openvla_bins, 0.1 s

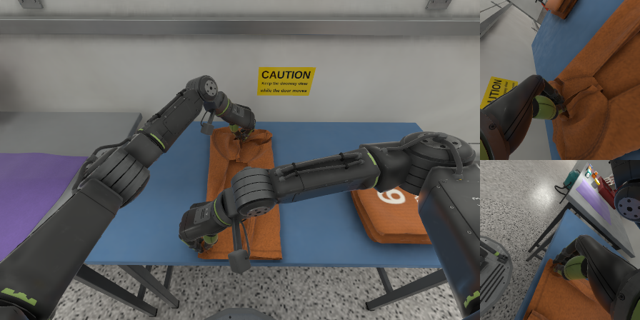R -83 194 487, 0 68 73, -100 -3 3, 0, tips 14 40 125, 22 52 126, 3 50 127, -12 47 122, -28 49 109. L 8 -76 719, 0 44 90, -100 -2 1, 0, tips 15 -41 125, 21 -49 125, 3 -49 126, -13 -47 122, -28 -49 109. Base. Head 0 47. Camera 1273, 0 -68 -73

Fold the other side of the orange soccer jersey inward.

128 128 128 128 128 128 0 128 128 128 128 128 128 128 128 128 128 128 128 128 128 128 129 128 128 128 129 129 0 128 128 128 128 128 128 128 128 128 128 128 128 128 128 128 128 128 128 128 128
